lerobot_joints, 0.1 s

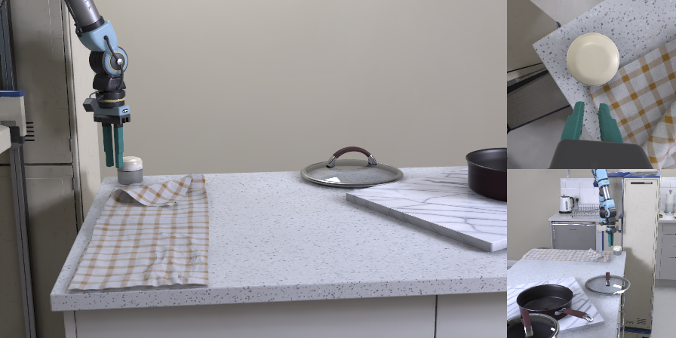R joints 14 22 34 139 -29 25 -17, 486 -38 65, 0 0 -100, 87 -49 0, 18. Torso joints 736. Camera 839 -1785 477, -1 97 -24, 100 1 -1
{"j1.pos": 14.1, "j2.pos": 22.1, "j3.pos": 33.6, "j4.pos": 139.1, "j5.pos": -28.9, "j6.pos": 24.9, "j7.pos": -16.7, "grip.pos": 22, "t1.pos": 736.2}

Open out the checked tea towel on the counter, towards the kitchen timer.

{"j1.pos": 15.1, "j2.pos": 22.2, "j3.pos": 34.1, "j4.pos": 138.7, "j5.pos": -29.1, "j6.pos": 25.3, "j7.pos": -16.8, "grip.pos": 42, "t1.pos": 736.1}
